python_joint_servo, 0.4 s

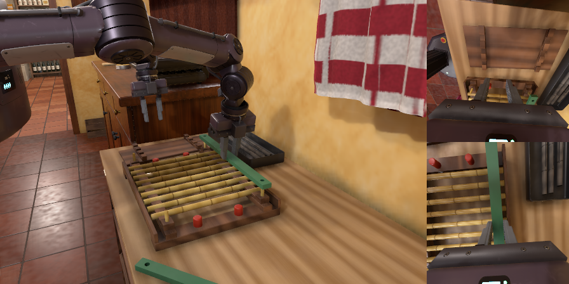R joints 95 -6 -117 41 -64 34 44, 612 43 94, -4 24 -97, 98 18 0, 23. L joints 113 74 -114 114 -77 12 50, 428 305 143, 4 -19 -98, 99 17 1, 36. Torso joints 629. Base. Camera 385 -742 430, 21 91 -35, 97 -24 -3
right.servo_j([1.656, -0.104, -2.045, 0.716, -1.110, 0.597, 0.773])
right.gripper.move(0.023)
left.servo_j([1.976, 1.285, -1.991, 1.988, -1.340, 0.209, 0.877])
left.gripper.move(0.036)
torso.move(0.629)
base.move(0.000, 0.000, 0.000)

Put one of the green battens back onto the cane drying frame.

right.servo_j([1.615, -0.117, -2.060, 0.684, -1.082, 0.585, 0.766])
right.gripper.move(0.037)
